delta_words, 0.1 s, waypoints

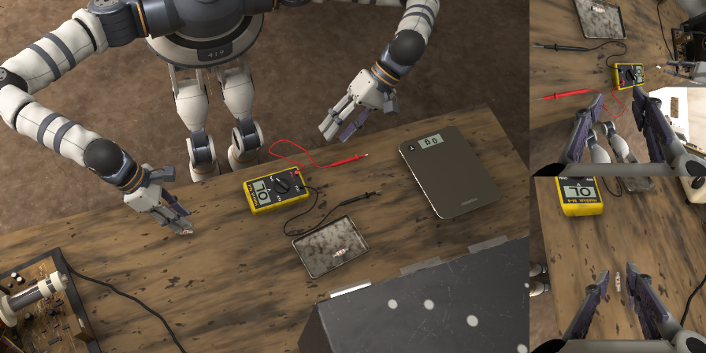R -172 1025 414, 54 82 -20, 2 -25 -97, 28. L 173 952 591, -53 74 -41, -77 -62 -13, 47. Camera 1085, 1 89 45, 100 -1 0

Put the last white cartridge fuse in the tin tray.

R down 25 near 5 tipaway 0 L right 1 tipaway 0
